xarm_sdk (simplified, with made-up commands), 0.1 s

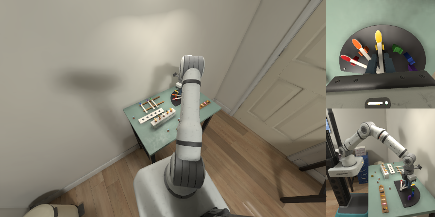R 642 -320 37, 0 0 -100, 44 -90 0, 18. Camera -4 120 706, 60 -25 -76, -39 -92 0
arm.set_servo_cartesian([642.2, -319.7, 36.9, -179.8, -0.2, 25.8])
arm.set_gripper_position(137)

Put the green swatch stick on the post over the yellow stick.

arm.set_servo_cartesian([642.3, -319.7, 59.0, -179.9, -0.2, 25.8])
